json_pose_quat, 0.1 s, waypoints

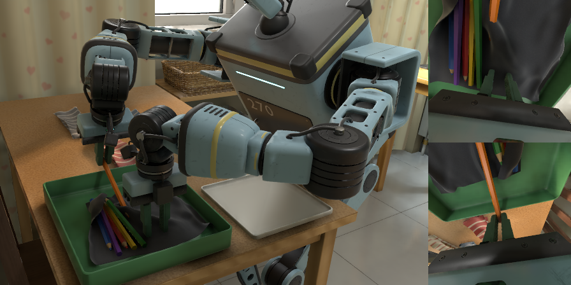R 561 -92 79, -4 -34 -94, 99 -12 0, 9. L 557 125 17, 0 0 -100, -99 12 0, 24. Base. Camera 919 730 506, -58 -71 -40, -78 62 5
{"right": {"position": [0.561, -0.092, 0.079], "rotation": [0.115, 0.738, 0.652, -0.130], "gripper": 0.009}, "left": {"position": [0.557, 0.125, 0.017], "rotation": [0.000, -0.662, 0.750, 0.002], "gripper": 0.024}, "base": [0.000, 0.000, 0.000]}

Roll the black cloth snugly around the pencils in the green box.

{"right": {"position": [0.560, -0.106, 0.082], "rotation": [0.118, 0.737, 0.651, -0.135], "gripper": 0.008}, "left": {"position": [0.556, 0.126, 0.013], "rotation": [-0.004, -0.662, 0.749, 0.006]}}
